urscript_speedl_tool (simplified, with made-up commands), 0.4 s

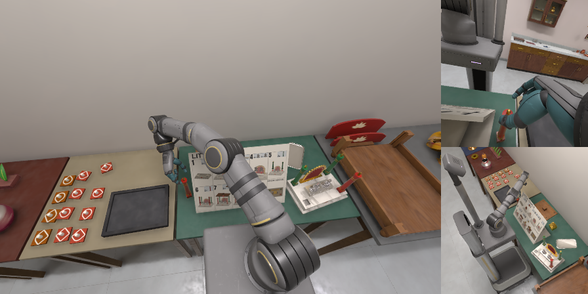R -148 607 342, 50 86 -13, -26 0 -97, 26, tips 13 12 105, 13 66 105, 6 36 62. Base. Camera 789, 0 78 63, 100 0 0

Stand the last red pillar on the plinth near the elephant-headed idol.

speedl(in_tool([-0.054, 0.000, 0.089, 0.00, 0.00, 0.00]), a=5)
rq_move(200)
set_thumb([-0.001, 0.011, 0.000])
set_index([-0.001, -0.014, 0.001])
set_middle([0.000, 0.000, 0.000])
set_base([0.000, 0.000, 0.000])
